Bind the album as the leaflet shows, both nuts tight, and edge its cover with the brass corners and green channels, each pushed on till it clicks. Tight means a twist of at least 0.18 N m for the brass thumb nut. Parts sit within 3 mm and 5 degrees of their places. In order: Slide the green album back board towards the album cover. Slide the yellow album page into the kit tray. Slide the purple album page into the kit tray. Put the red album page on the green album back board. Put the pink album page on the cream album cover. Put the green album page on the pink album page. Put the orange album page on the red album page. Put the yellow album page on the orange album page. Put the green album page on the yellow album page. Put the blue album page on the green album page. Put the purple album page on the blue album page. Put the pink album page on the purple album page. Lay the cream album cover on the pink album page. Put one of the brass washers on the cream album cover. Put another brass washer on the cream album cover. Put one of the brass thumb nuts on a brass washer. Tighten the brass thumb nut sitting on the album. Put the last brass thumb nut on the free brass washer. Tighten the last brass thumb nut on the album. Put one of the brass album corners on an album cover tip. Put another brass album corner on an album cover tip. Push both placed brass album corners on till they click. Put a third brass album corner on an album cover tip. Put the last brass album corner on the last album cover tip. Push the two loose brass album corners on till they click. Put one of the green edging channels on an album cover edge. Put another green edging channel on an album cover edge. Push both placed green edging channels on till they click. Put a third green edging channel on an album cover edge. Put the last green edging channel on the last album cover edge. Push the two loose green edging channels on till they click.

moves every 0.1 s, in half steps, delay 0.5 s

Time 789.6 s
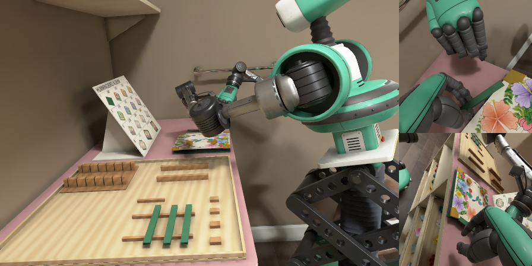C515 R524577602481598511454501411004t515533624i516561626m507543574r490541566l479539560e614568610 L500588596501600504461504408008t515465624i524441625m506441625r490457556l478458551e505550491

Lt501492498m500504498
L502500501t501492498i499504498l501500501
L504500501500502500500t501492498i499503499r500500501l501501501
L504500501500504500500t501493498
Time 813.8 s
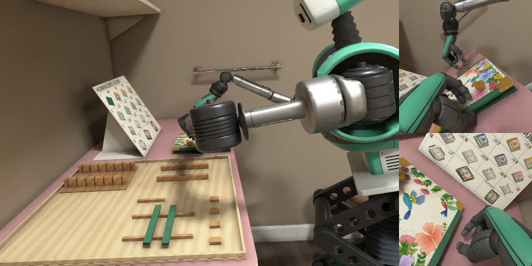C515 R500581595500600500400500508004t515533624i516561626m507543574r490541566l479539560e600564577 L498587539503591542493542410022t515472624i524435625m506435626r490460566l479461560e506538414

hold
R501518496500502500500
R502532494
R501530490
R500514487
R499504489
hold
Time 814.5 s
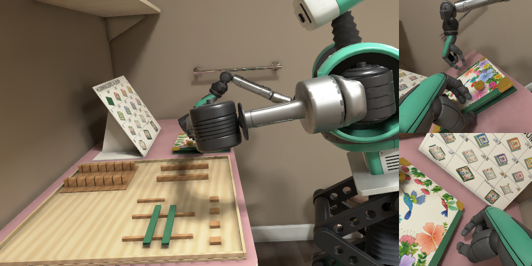C515 R500582595500600500400500508004t515533624i516561626m507543574r490541566l479539560e600564577 L499587539503591542493542410022t515472624i524435625m506435626r490460566l479461560e506538414

hold
R502500501
hold
R501500496 L499498504
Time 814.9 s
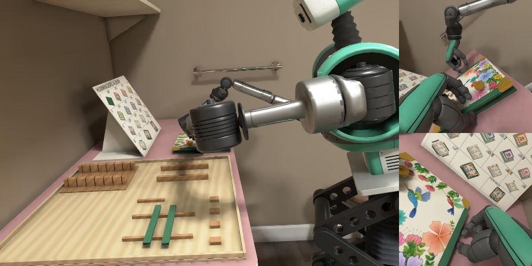C515 R500587593500600500400500509004t515533624i516561626m507543574r490541566l479539560e602566576 L499587539503591542493542410022t515472624i524435625m506435626r490460566l479461560e506538414

R500500494 L500498508
R499500491 L501500511500502500500
R499500491 L499500510t501498500
R499500489 L498500512t501496499
R500500487500500500500 L500500513t501494499
R498500485t502500500 L500502515t500491499
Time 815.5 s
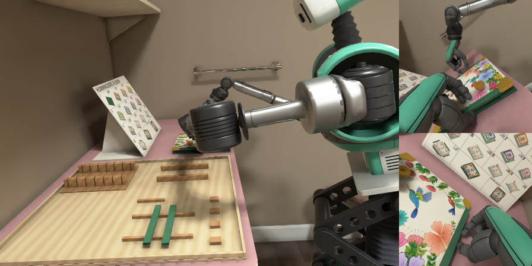C515 R500587592500600500400500509004t515533624i516561626m507543574r490541566l479539560e602566575 L498587539503591542493542410022t515472625i524435625m506435626r490460566l479461560e506539414

R499500483498500499500 L500500515t500488498
Rt503500500i500498499 Lt500485498
Lt500482497
Rt504499500 Lt500479496
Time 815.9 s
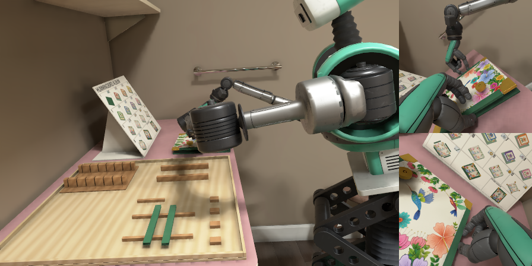C515 R500587591500600500400500509004t514533624i515561626m507543574r490541566l479539560e602566575 L498587541504591542492542409027t515477625i524435625m506435626r490460566l479461560e506539416

Ri500497499 Lt500477496
Rt505499501 L502494507t500475495
R498500485t504500500 L503494509t500474494
R497500482t503505499i501494498m500500499r500500499l500500499 L502494513t500473494
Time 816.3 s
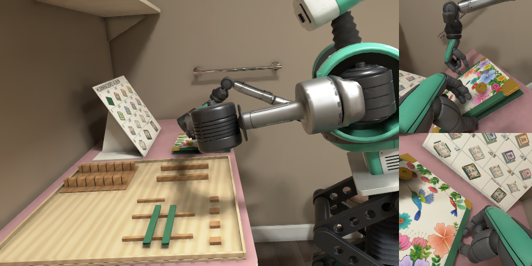C515 R500587590500600501401500511004t513533624i515562625m507543574r490541566l479539560e602567575 L498588542504591541492541409031t515481626i524435625m506435626r490460566l479461560e507540418

R498500480t503510497i502489497m500500497r500500497l500500497 L502492515t500484497i500501500m500502499r500500499
R498500479t503510497 L503492518t500485497i500502499m500503499r500500497l500500498
Ri502488497m500500497r500500497l501500497 Lt500486497l500500497
Rt503505499i502490497m500500497r499500497l501501498 L505496512r500500497
R498500480t503501500i501492497m500500497l501501498 Lr500500497l501500497
Rt503499501i501494498m500500497r500500497l500500498 Lr500500497
Rt503497501i501496499m500500497l500500498 Ll500499498
